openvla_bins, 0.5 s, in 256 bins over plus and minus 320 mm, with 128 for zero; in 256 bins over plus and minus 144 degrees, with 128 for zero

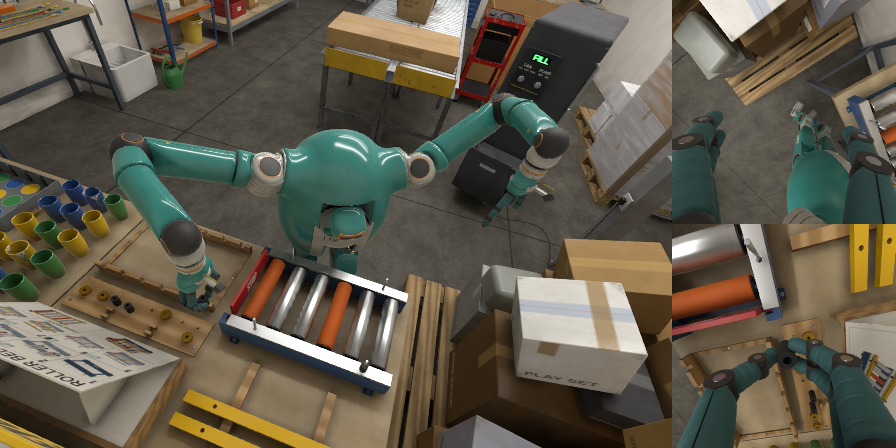R -326 183 788, -12 67 74, -46 62 -64, 9, tips 0 -13 145, 12 13 146, -12 14 146. L 477 -34 917, -13 67 73, -78 39 -49, 126, tips 0 75 145, 12 -74 147, -12 -74 147. Base. Camera 930, 12 -67 -73

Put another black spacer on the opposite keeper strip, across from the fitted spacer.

184 132 133 130 117 117 0 128 128 128 128 128 128 128 128 128 128 128 128 128 128 128 255 128 128 128 128 128 128 128 128 128 128 128 128
